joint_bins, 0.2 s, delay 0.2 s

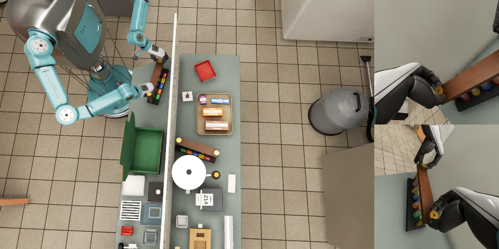R joints 52 54 -69 103 64 -45 0, 465 -205 137, 0 0 -100, 69 72 0, 18, tips 15 31 124, 24 63 125, 7 64 126. L joints 76 11 -103 93 34 -82 103, 474 5 138, 1 0 -100, -99 -15 -1, 19, tips 15 -30 124, 24 -62 125, 7 -64 125. Torso joints 408. Base. Camera 792 -668 1504, -5 24 -97, 97 23 0

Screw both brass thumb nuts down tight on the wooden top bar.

115 113 139 139 81 80 202 9 128 128 128 128 128 128 128 128 128 138 140 117 125 145 186 63 10 128 128 128 128 128 128 128 128 128 128 128 128 128
